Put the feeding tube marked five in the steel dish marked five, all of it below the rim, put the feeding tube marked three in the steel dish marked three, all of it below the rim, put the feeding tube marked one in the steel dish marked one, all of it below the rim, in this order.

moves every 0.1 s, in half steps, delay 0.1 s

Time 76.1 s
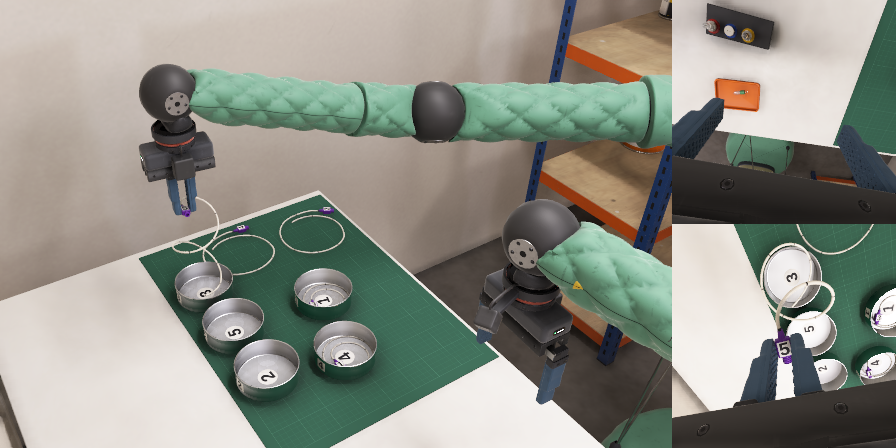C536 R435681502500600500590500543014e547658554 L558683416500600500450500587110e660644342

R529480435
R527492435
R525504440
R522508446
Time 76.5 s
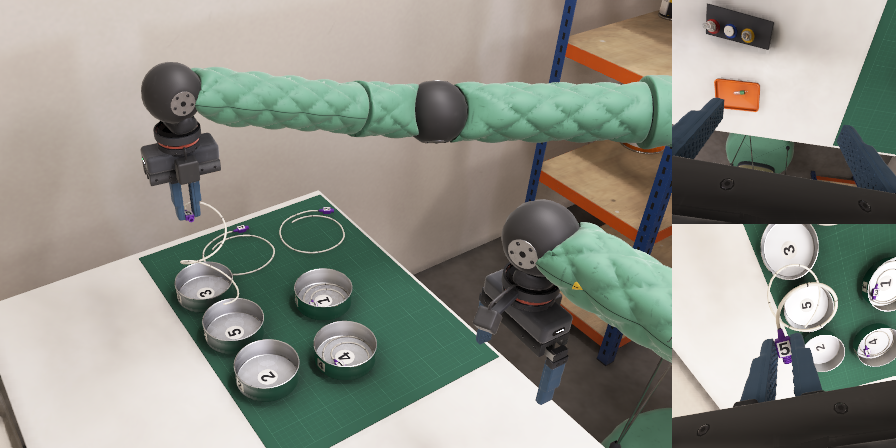C536 R440677489500600500590500543014e547656549 L558683416500600500450500587110e660644342

R518506461
R514502474
R510498486
hold
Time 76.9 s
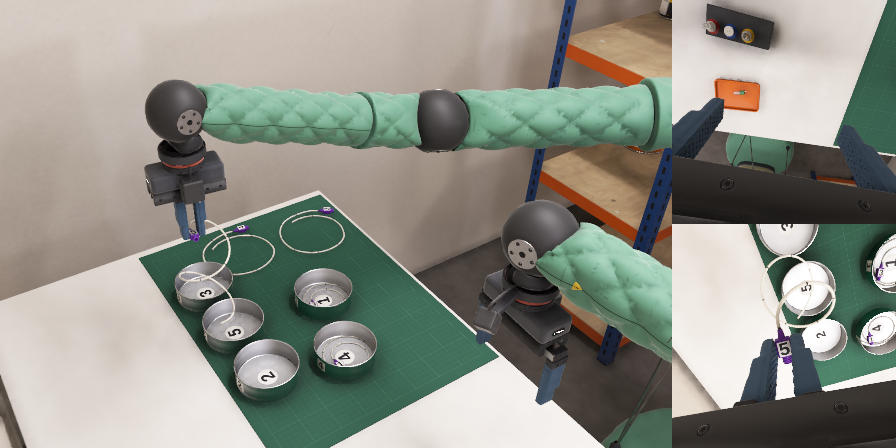C536 R443679480500600500590500543014e548658545 L558683416500600500450500587110e660644342

hold
hold
R506508497
R507522495
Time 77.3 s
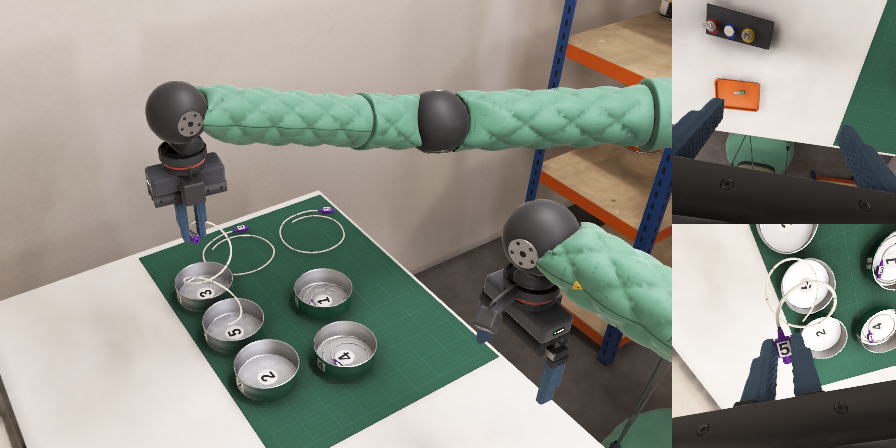C536 R443679480500600500590500543014e548658544 L558683416500600500450500587110e660644342

R507544495
R505558495
R510564497
R516566496
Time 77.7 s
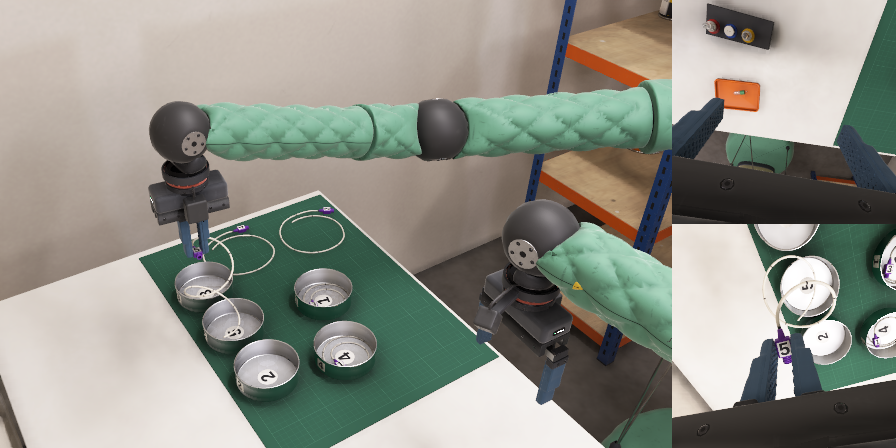C536 R443688479500600500590500543014e548664545 L558683416500600500450500587110e660644342

R525558494
R535552493e503538504
R538552494
R530554500
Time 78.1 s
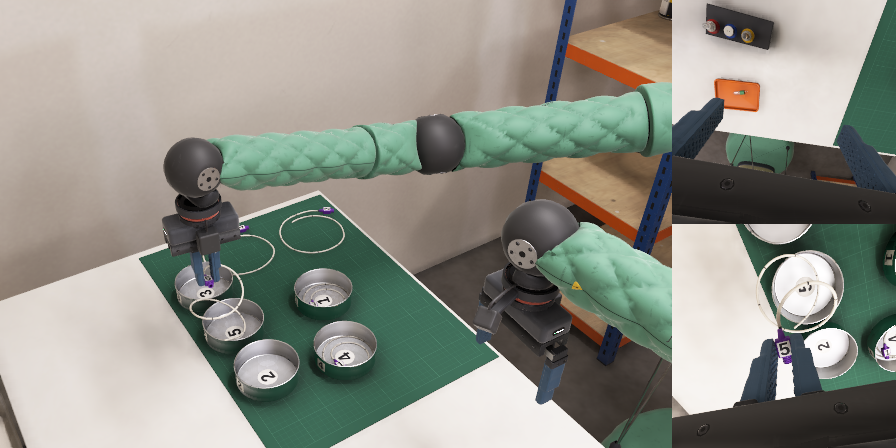C536 R448702478500600500590500543014e548674551 L558683416500600500450500587110e660644342

R519564505
R510574511
R506578515
R504576514
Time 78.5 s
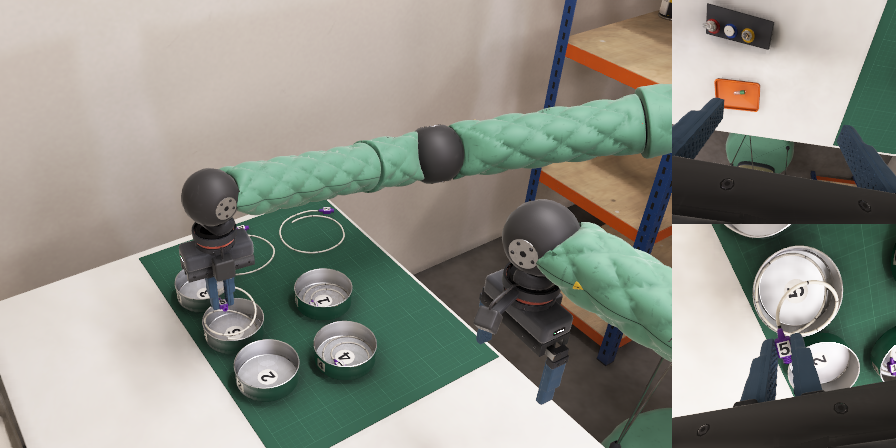C536 R452716479500600500590500543014e550684557 L558683416500600500450500587110e660644342

R503566510
R505562507
R505546503
R504536501
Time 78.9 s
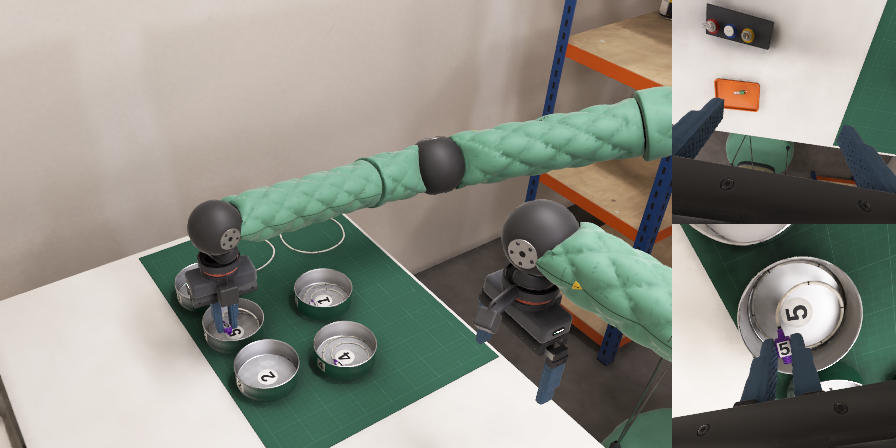C536 R452732481500600500590500543014e552691559 L558683416500600500450500587110e660644342

R502518498
R504508499
hold
hold
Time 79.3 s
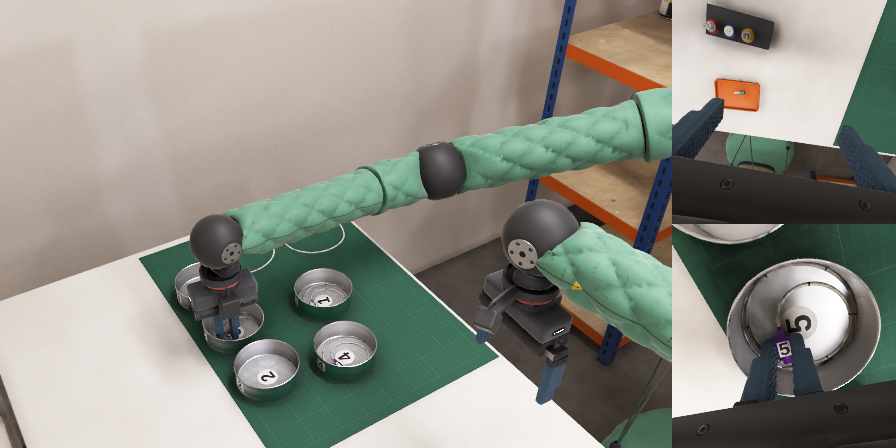C536 R452737481500600500590500543014e553694559 L558683416500600500450500587110e660644342

hold
R502498500500500500510
hold
hold
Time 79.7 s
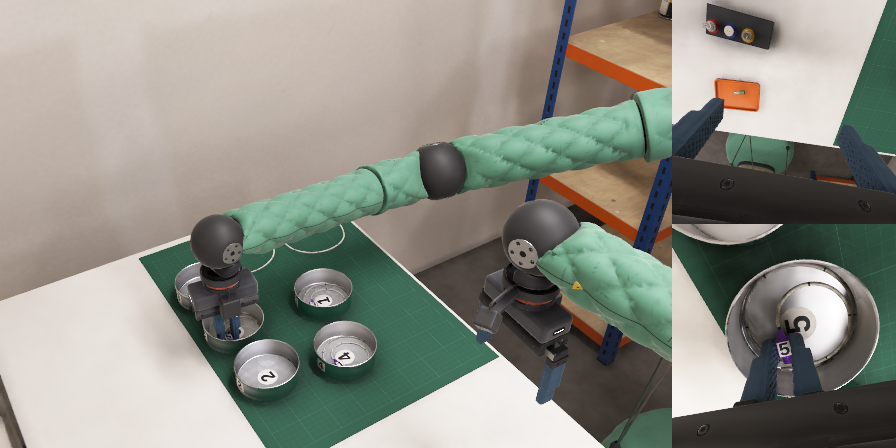C536 R452738481500600500590500543022e553694559 L558683416500600500450500587110e660644342

R504494499
hold
hold
hold
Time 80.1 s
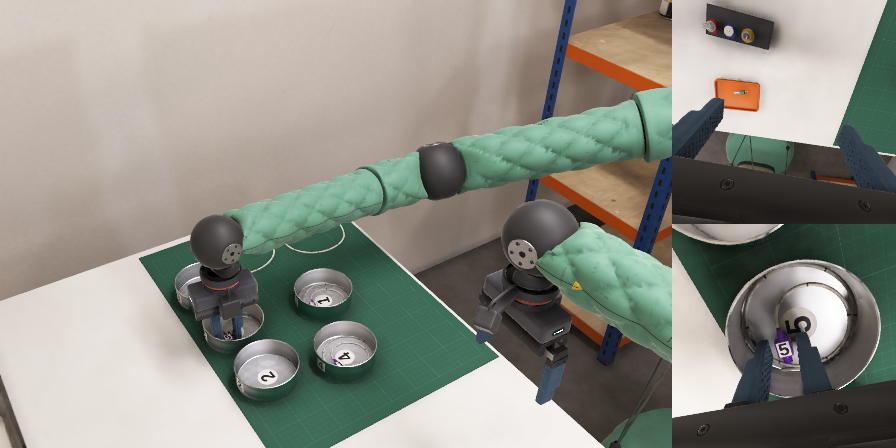C536 R452738481500600500590500543024e553694559 L558683416500600500450500587110e660644342

hold
hold
R504494499
R506492499
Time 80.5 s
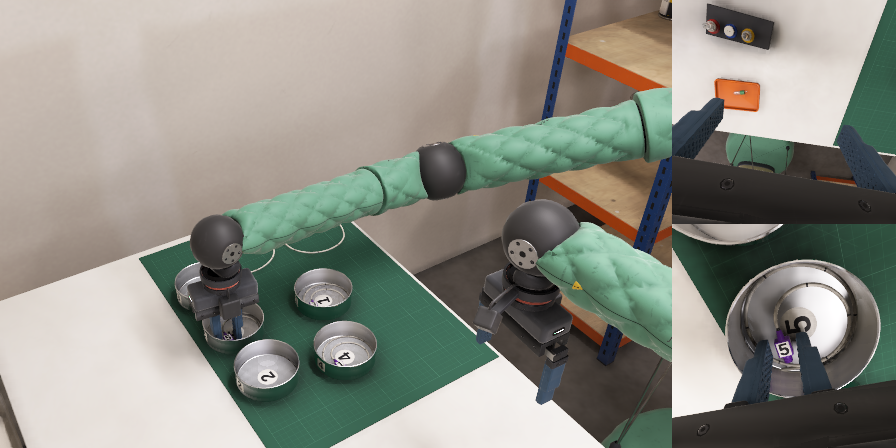C536 R452738481500600500590500543024e553694559 L558683416500600500450500587110e660644342

R506492499
hold
hold
R504484499e495486477
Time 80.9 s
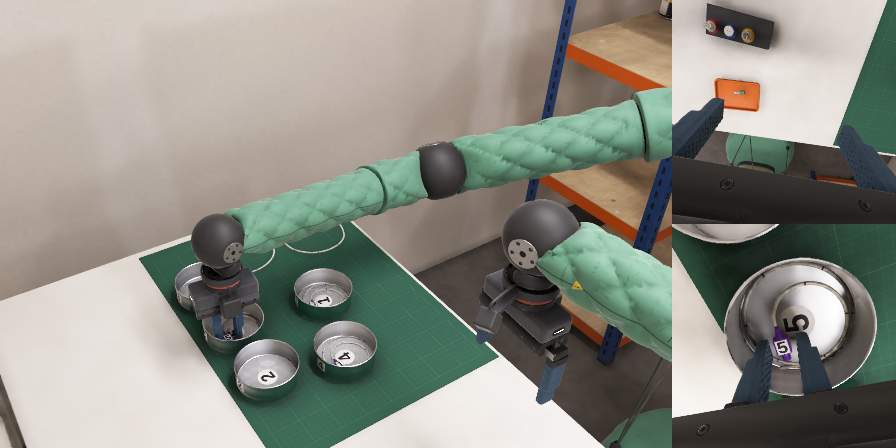C536 R452737481500600500590500543024e553694559 L558683416500600500450500587110e660644342

R504468499
R504442501
R508424503
R524422511
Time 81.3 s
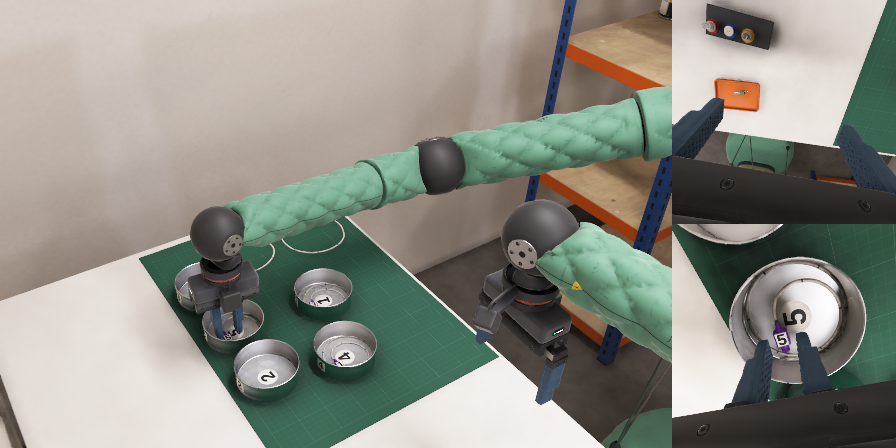C536 R452731481500600500590500543024e552691560 L558683416500600500450500587110e660644342

R544436522
R568458536500498500500
R585478544
R596490550
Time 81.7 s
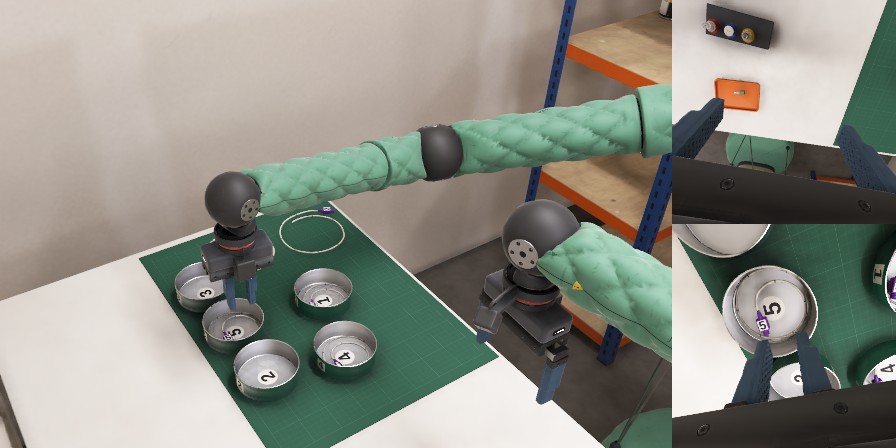C536 R461718486499600500590501544024e553690571 L558683416500600500450500587110e660644342

R601492552e521508590
R596494548500498498500e522488592
R587494544e521492576
R565498531
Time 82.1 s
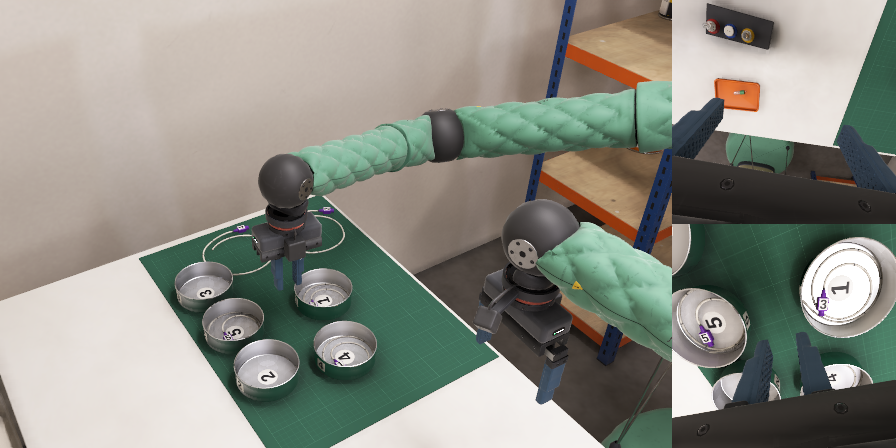C536 R481717497499600500590501544024e558691594 L558683416500600500450500587110e660644342

R541498518
R522498509
hold
hold
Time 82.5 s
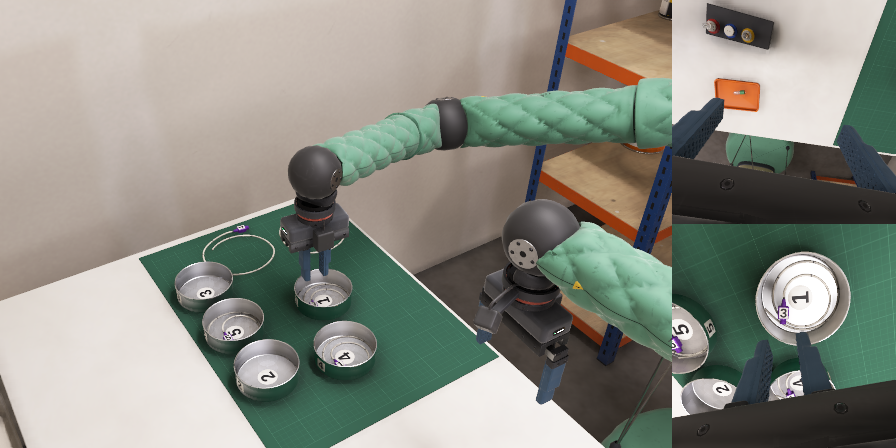C536 R490717501499600499589501545024e561691603 L558683416500600500450500587110e660644342

hold
R502504502500508500500
R501516504500516500500
R499530506500526500500
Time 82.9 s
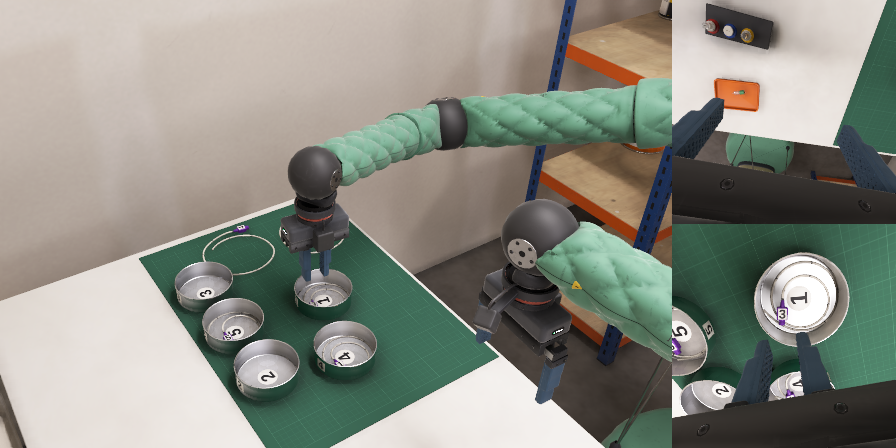C536 R490718502500600499590500543024e562692603 L558683416500600500450500587110e660644342

R499540506500532500500
R501548506500526500500
R503552504500516500500
R502550502
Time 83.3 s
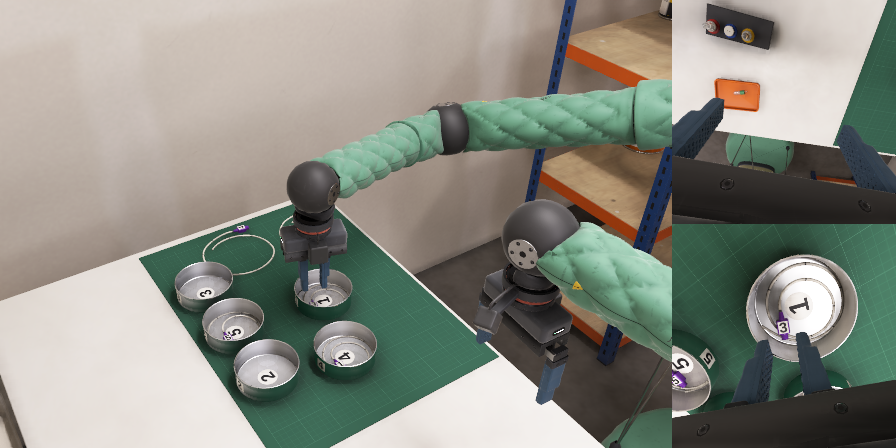C536 R490727503500600499597500524024e563696604 L558683416500600500450500587110e660644342

R502544500
R502530500
R502514498
R502504500
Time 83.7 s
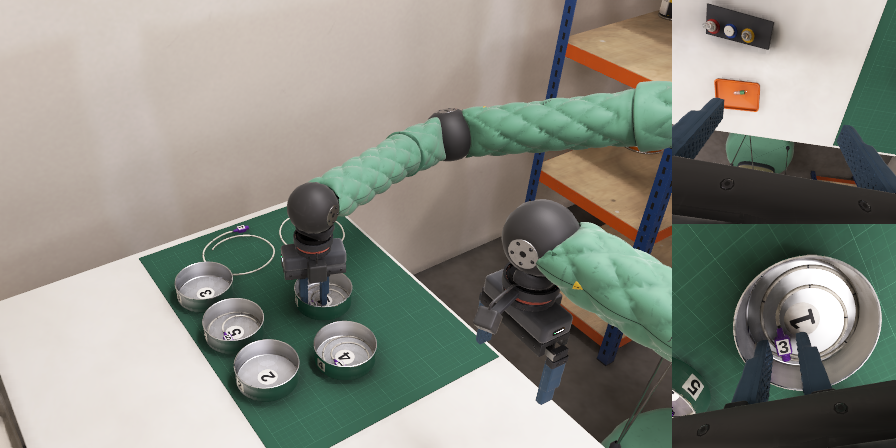C536 R490737503500600499598500521024e565700604 L558683416500600500450500587110e660644342

hold
hold
R502496500500500500485
hold
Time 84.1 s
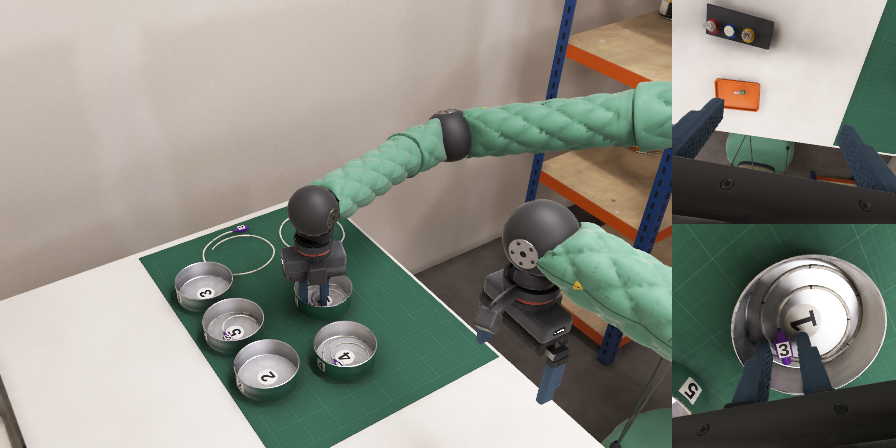C536 R490737503500600499598500521025e565700604 L558683416500600500450500587110e660644342

hold
R504496499
hold
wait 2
R502490500
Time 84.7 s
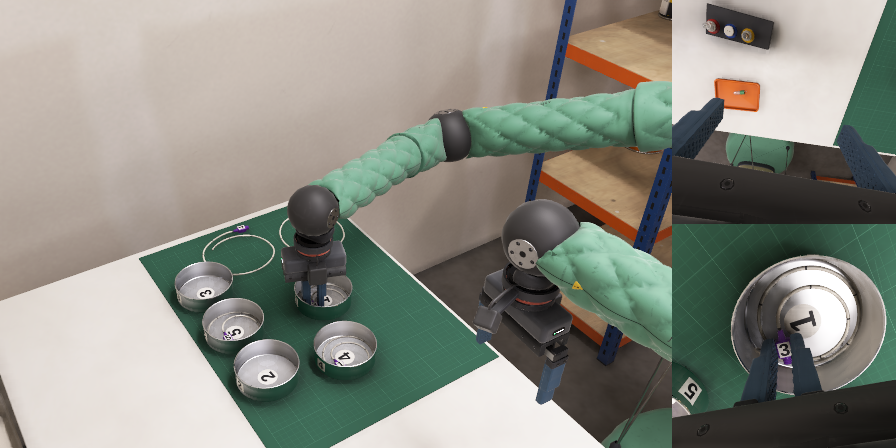C536 R490737503500600499598500521014e565700604 L558683416500600500450500587110e660644342

R502480500
R502464500
R504450499
R504432499
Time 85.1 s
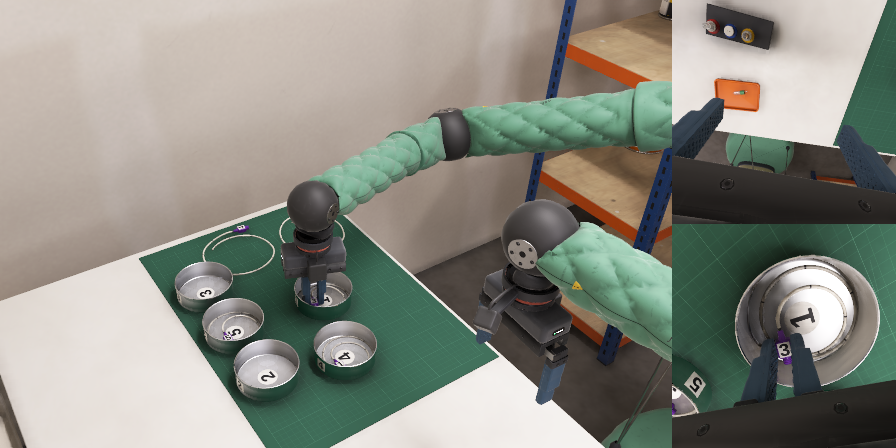C536 R490734503500600499598500521014e564699604 L558683416500600500450500587110e660644342

R502420500e483472480
R502406500e479460479
R504394499e478436489
R504386499e477414493
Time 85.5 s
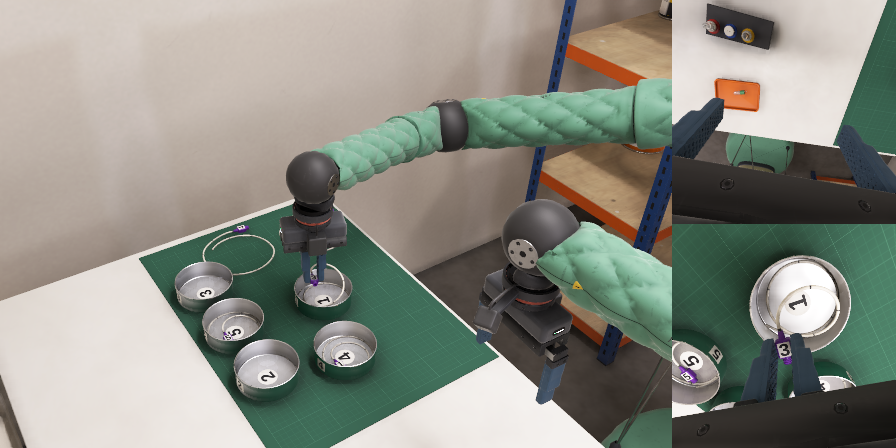C536 R490718503500600499598500521014e562692604 L558683416500600500450500587110e660644342

R502380500e476408487
R500386498e479420481
R492394499e483424480
R480406501e484428476
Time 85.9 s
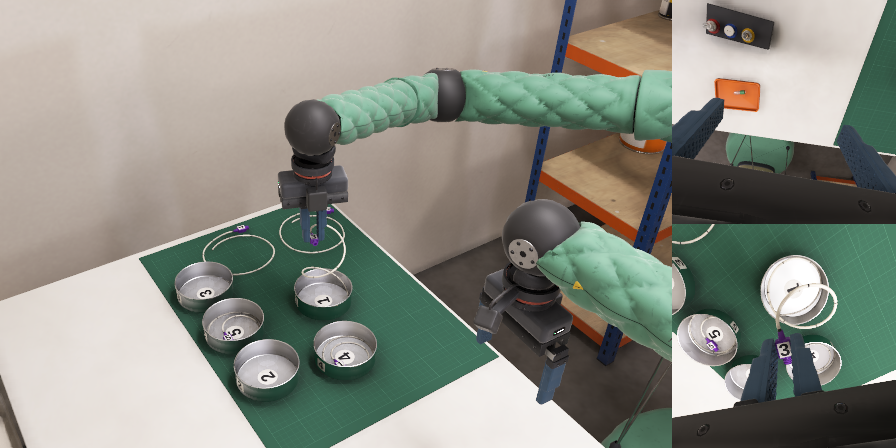C536 R489694503500600500598500521014e558673604 L558683416500600500450500587110e660644342

R468422503500500502500e486436472
R452438505501500504500e485452464
R438456505499500504500e483474454
R422476505499502506500e479486440
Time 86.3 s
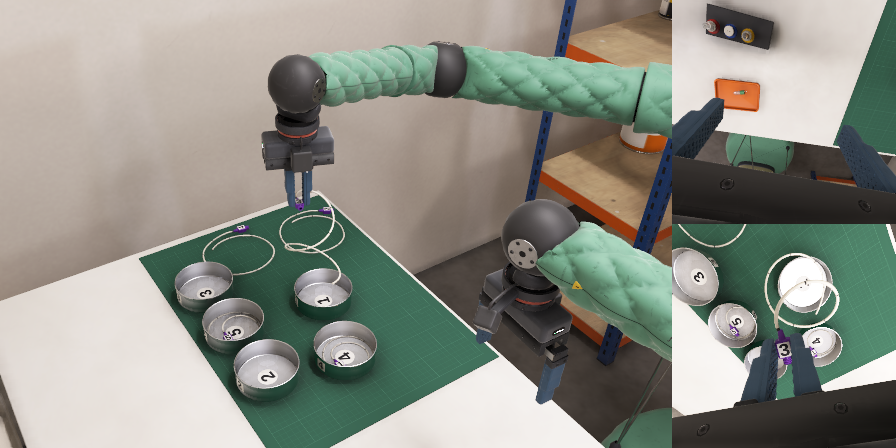C536 R482677504499600499598501521014e556658601 L558683416500600500450500587110e660644342

R408488506e480490434
R400500507501500508500e479492426
R392504508499500508500e478490416
R394506508499500508500e478486408
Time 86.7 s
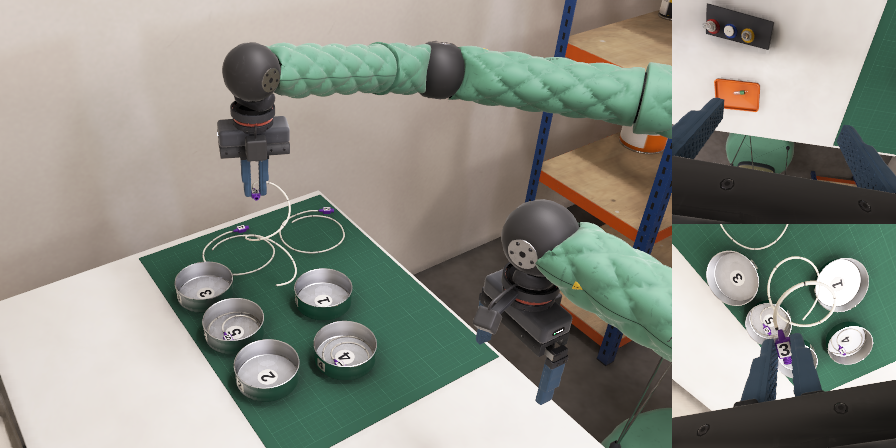C536 R462675505497600499598504521014e553655591 L558684416500600500450500587110e660644342

R396510507499500508500
R410508505499500508500
R418504506499500508500
R436504503501500508500
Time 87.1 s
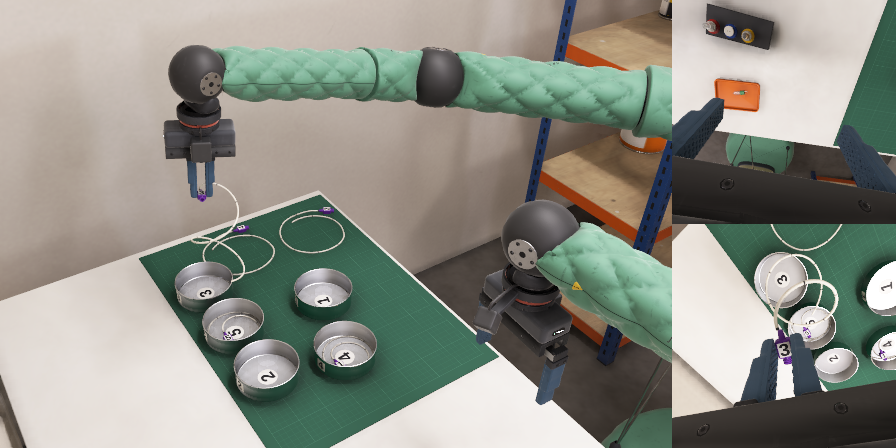C536 R440677507493600498598507521014e549651575 L558683416500600500450500587110e660644342

R452504503
R468502503501500504500
R484500502
R496500501
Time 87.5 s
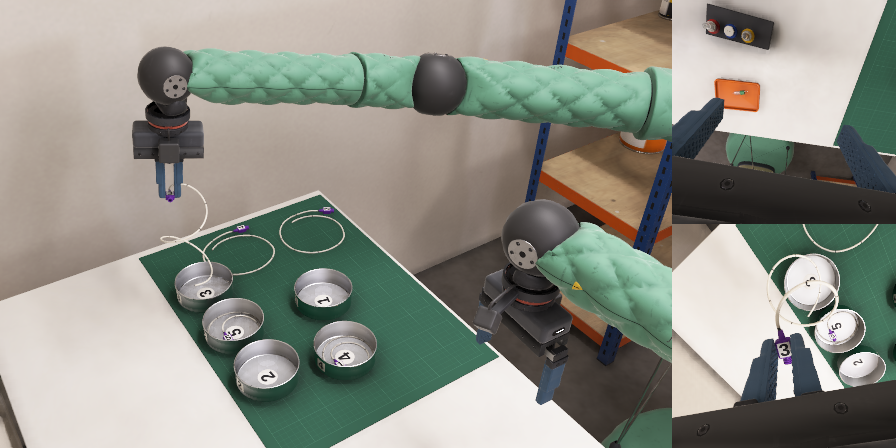C536 R428678508490599498597510521014e548648561 L558683416500600500450500587110e660644342

hold
R506498499
hold
R506498499
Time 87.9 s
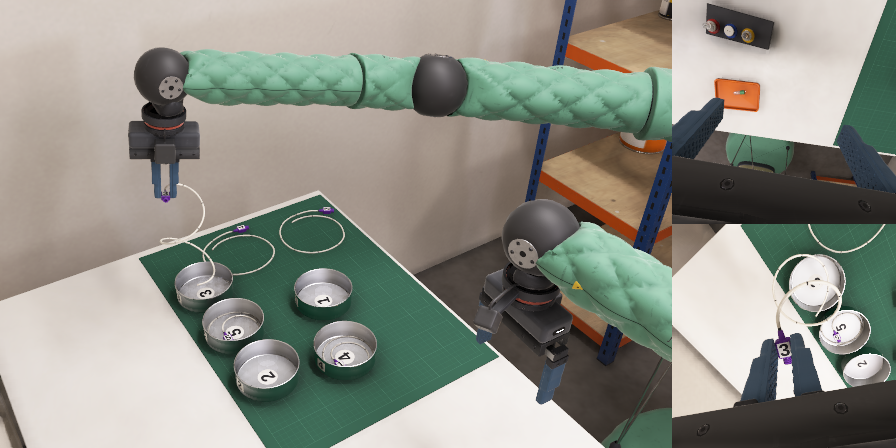C536 R426678508489599498597511521014e548647559 L558683416500600500450500587110e660644342

R506506497
R506520499
R506540499
R504558499500500498500
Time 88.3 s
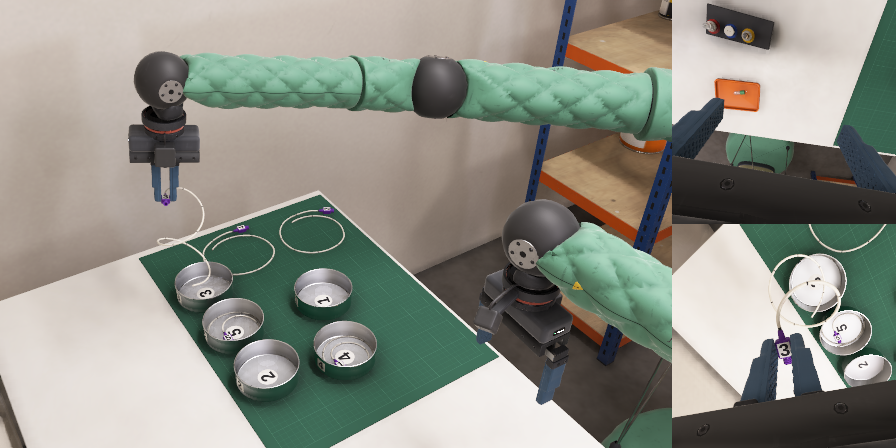C536 R426681508489599498597511521014e548649559 L558683416500600500450500587110e660644342

R508568497501500496500
R513566492501500494500
R523558489501500492500
R530552485501500490500e499524456
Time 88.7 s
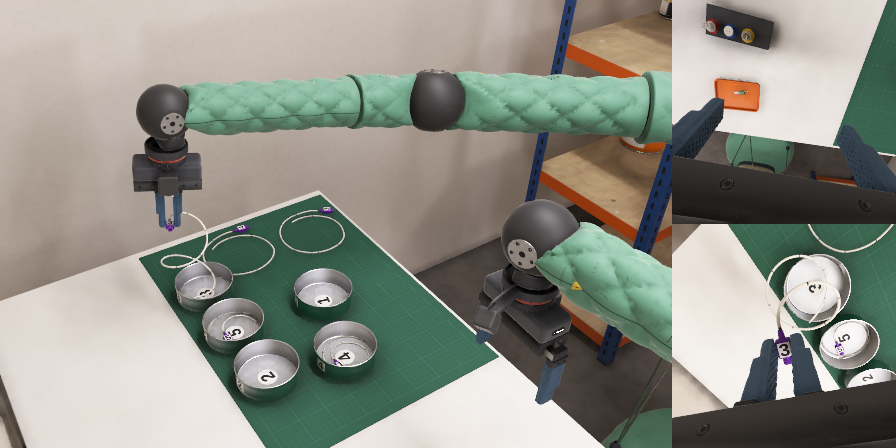C536 R427695507492600499598508521014e548656559 L558683416500600500450500587110e660644342

R530554487501500492500e498524462
R527554492501500494500
R520566501501500494500
R514572510
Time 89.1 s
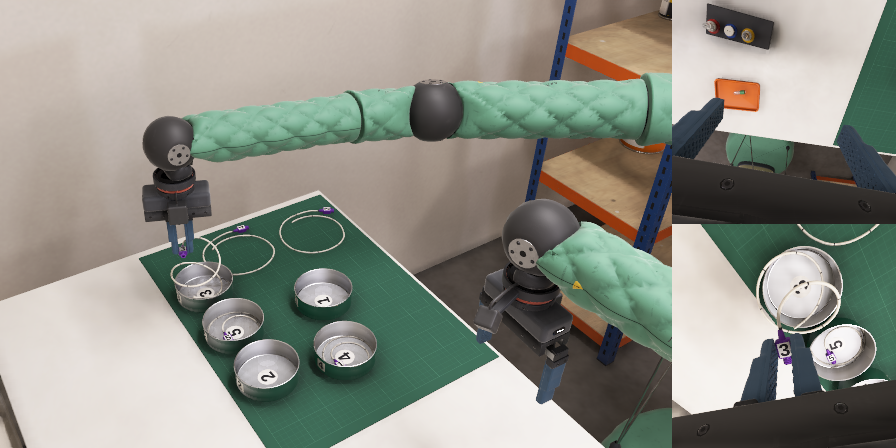C536 R432708505498600500598502521014e548662561 L558683416500600500450500587110e660644342

R510576513
R508576515
R508568511
R507558507
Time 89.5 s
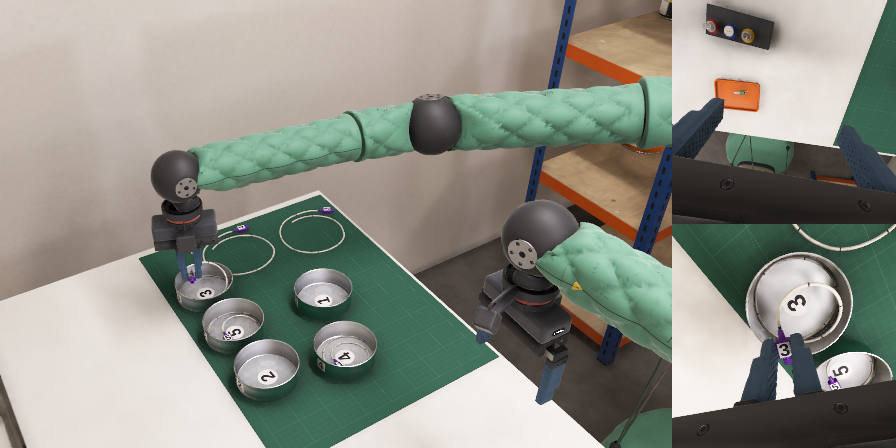C536 R433725507500600500598500521014e548671563 L558683416500600500450500587110e660644342

R506546501
R506530499
R506518499
R504506501
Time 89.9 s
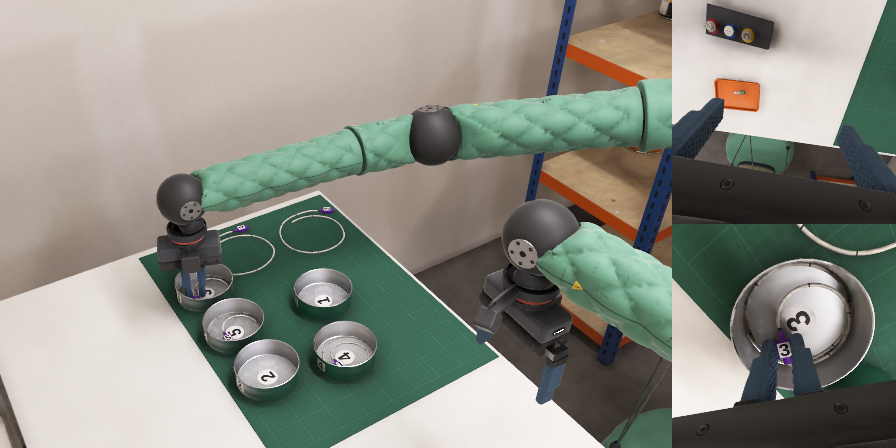C536 R434736508500600500598500521014e549676563 L558683416500600500450500587110e660644342

hold
hold
hold
R504496499500500500510
hold
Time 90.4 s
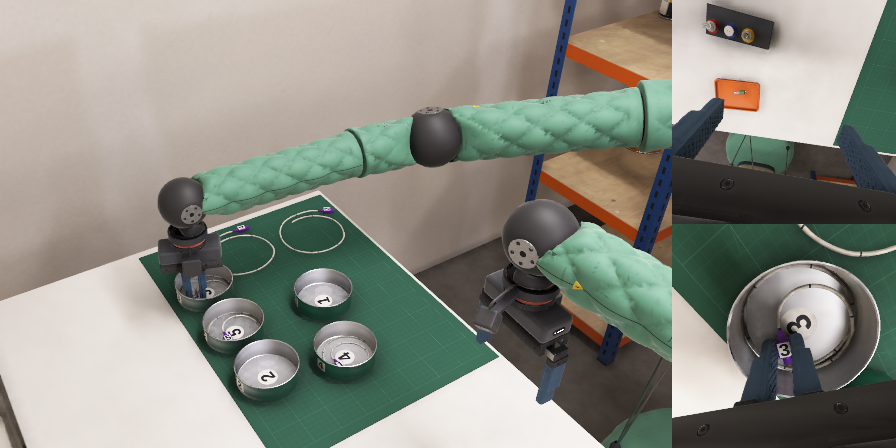C536 R433737508500600500598500521014e549677563 L558683416500600500450500587110e660644342

hold
hold
hold
hold
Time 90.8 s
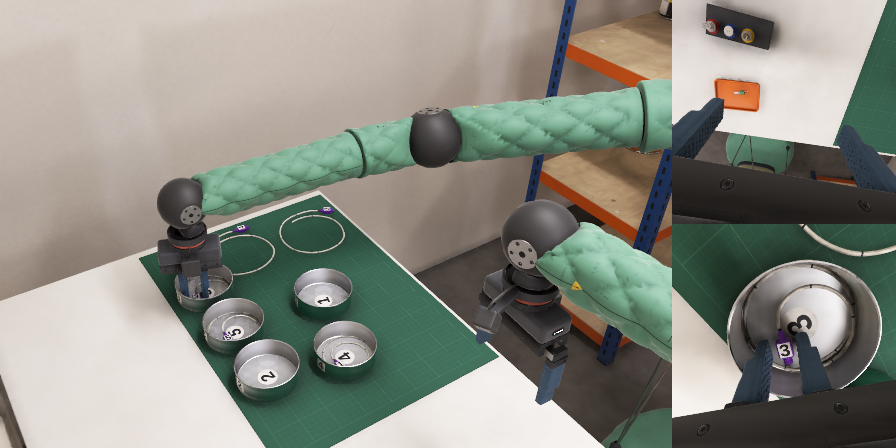C536 R433738508500600500598500521024e549677563 L558683416500600500450500587110e660644342

hold
R506484499e496490460
R506468499
R504440499
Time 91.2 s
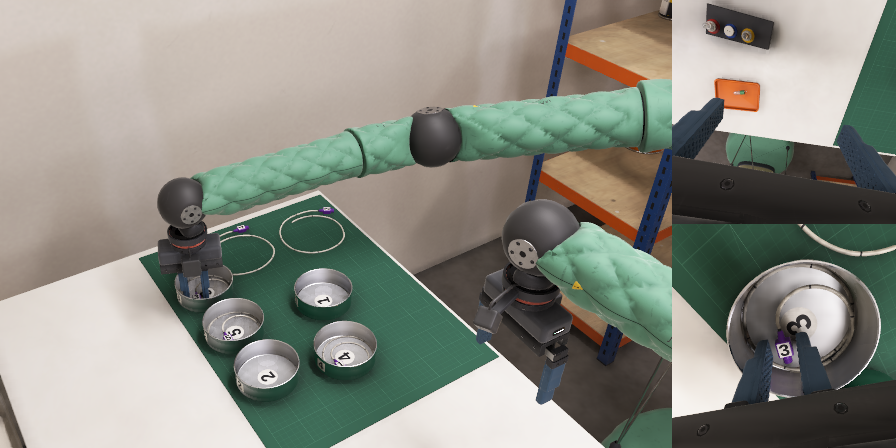C536 R434737508500600500598500521024e549676564 L558683416500600500450500587110e660644342

R510426497
R524424486500496500500
R543436475500492500500
R565462462500490500500e503502518
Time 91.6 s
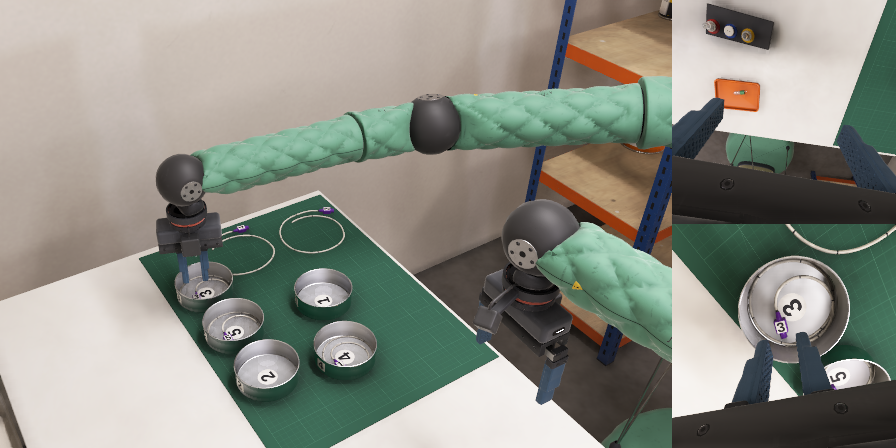C536 R435723507500600500598500522024e549671567 L558683416500600500450500587110e660644342

R583480447500488500500e505512523
R596490441500486500500e505518523
R600494439500484498500e504518514
R602494436500484498500e503516506
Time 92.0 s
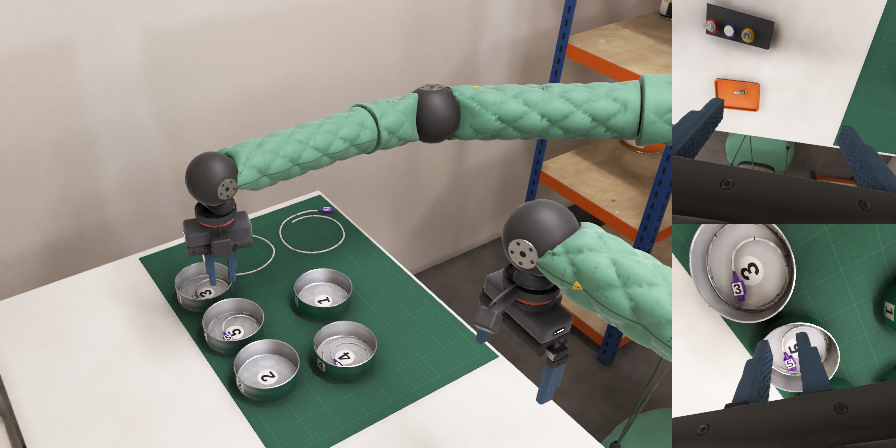C536 R451718497499600500595501530024e550672578 L558683416500600500450500587110e660644342

R600496437500484498500
R598496437500484498500
R602498436500484498500
R600496439498484498500
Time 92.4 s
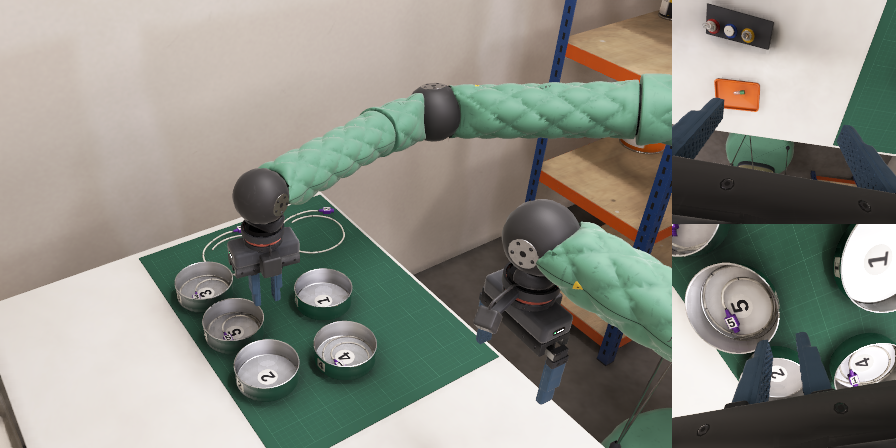C536 R472718484499600500591500541024e552674583 L558683416500600500450500587110e660644342

R598494441498484498500e497512482
R596496441500484498500e497508478
R589494444500486500500
R572496455500490500500
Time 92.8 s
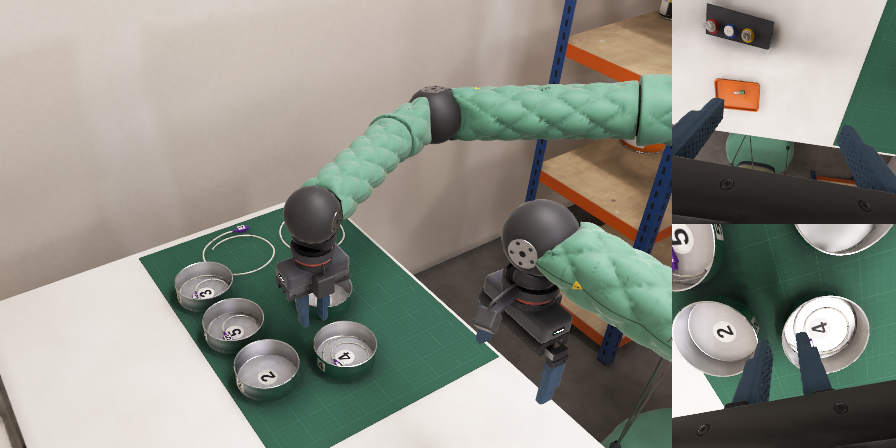C536 R493717472500600500586500552024e552676583 L558683416500600500450500587110e660644342

R552498468500492498500
R528498484
hold
hold
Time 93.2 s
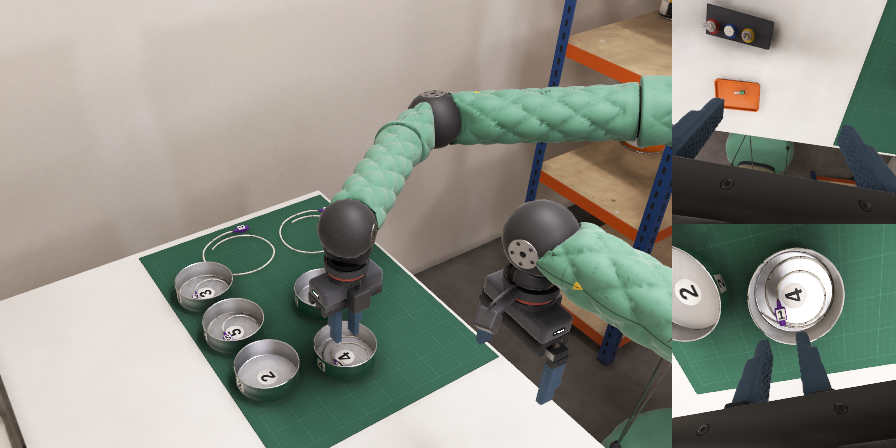C536 R504718465500600500582500557024e552677581 L558683416500600500450500587110e660644342

hold
R500512500500504500500
R494532503500506500500
R493552505500508500500
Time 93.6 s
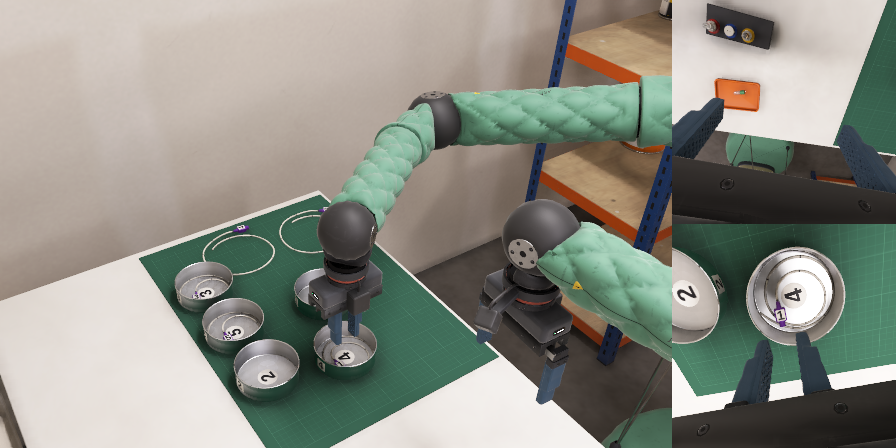C536 R503720465500600500583500555024e552678581 L558683416500600500450500587110e660644342

R493562505500508500500
R499560504500506500500e502526488
R502550500500502502500
R504536499
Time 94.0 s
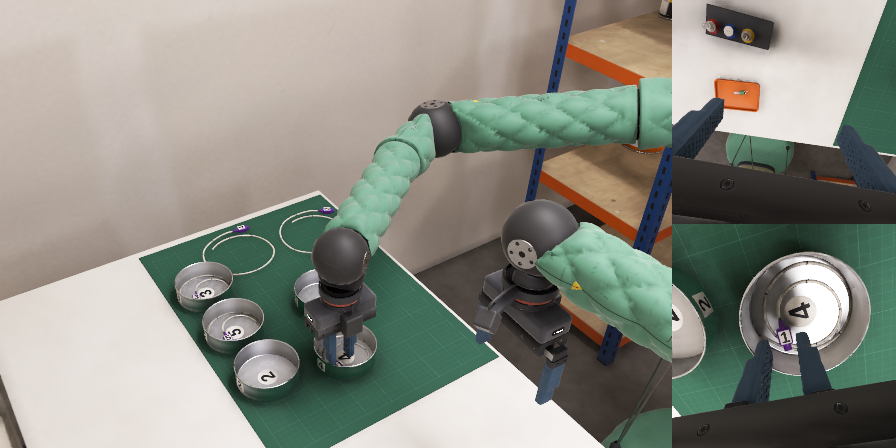C536 R502733466501600500586500551024e553683582 L558683416500600500450500587110e660644342

R504522499
R502506500
hold
R502498500500500500486
